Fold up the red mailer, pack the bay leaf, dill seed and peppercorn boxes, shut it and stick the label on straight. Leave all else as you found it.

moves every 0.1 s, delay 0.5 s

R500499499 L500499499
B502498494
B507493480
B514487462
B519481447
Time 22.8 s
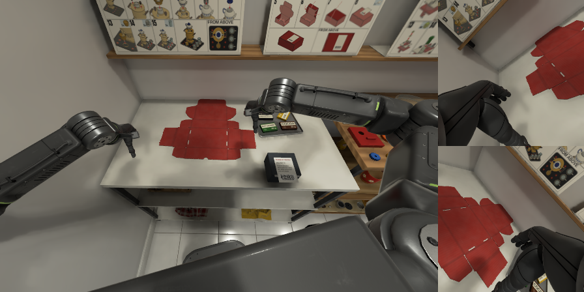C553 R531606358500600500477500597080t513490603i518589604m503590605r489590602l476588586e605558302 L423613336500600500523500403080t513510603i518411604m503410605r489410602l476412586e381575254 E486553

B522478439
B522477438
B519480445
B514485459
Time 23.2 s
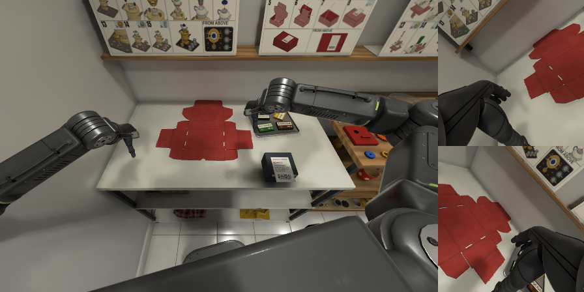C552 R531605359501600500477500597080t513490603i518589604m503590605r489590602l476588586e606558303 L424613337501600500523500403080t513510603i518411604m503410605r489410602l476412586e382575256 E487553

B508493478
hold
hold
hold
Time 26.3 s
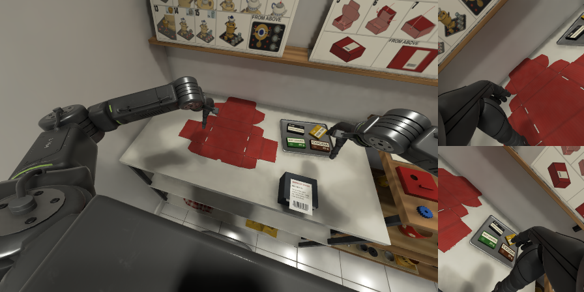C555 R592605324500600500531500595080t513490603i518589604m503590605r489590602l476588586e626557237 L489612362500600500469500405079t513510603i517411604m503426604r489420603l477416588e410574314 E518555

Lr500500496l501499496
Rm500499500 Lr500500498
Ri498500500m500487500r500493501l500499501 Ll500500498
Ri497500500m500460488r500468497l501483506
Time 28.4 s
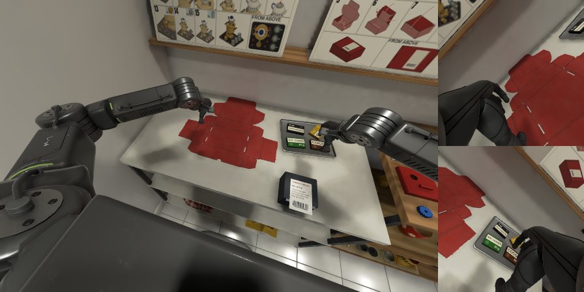C555 R586613333499600497530503595032t513508594i513569594m505537563r492534556l482533550e621562251 L484620371499600497467497406033t513492593i513430593m505463563r492466555l482467550e410574314 E518555

R465546548498498501500t500498499i500503499l500500501 L479552539499503501500t500505500i499494501m500500501r500500501l500500501
R469548543499498500500i499507500m500500501 L487551528
R476551536499499500500 L493544517
R485550525500499500500 L498532508
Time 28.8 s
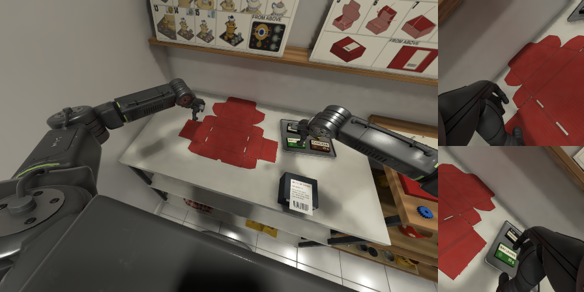C555 R575627348498600493527507596028t513511592i513567593m505536563r492534555l482533550e609569267 L475634387497600492462492408022t513485591i514437590m505463562r492466554l482467549e416577316 E518555

R493543516 L500518502
R498531508
R500518503
L501500498500500500500
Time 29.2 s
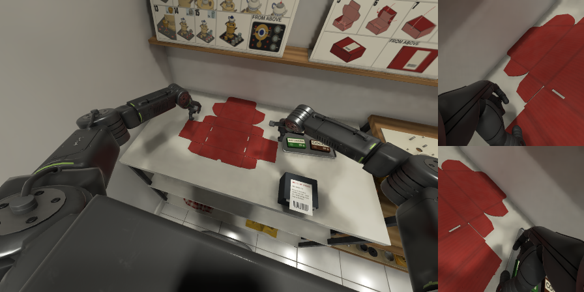C555 R565642362498599490525511596027t513512591i513567591m505537562r492534556l482533550e593577279 L469650399496599490459489409028t513489591i513433591m505463563r492466555l482467550e428583318 E518555

hold
hold
hold
hold
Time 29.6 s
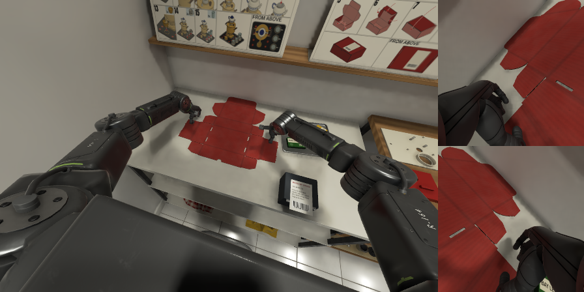C555 R563654368497599489524511596028t513512591i513567591m505537562r492534556l482533550e583583282 L468656400496599491460490409028t513489591i513432591m505463563r492466555l482467550e432585319 E518555

hold
hold
R501498497 L501498497
L501497497
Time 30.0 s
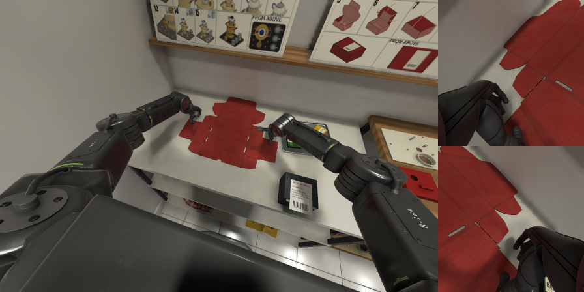C555 R563656368498599490524510597028t513512591i513567591m505537562r492534556l482533550e582583282 L468656400496599490460490409028t513489591i513432591m505463563r492466555l482467550e432585319 E518555

hold
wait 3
R500501498 L500500498
R500502498 L500502497
R499505498 L500505497
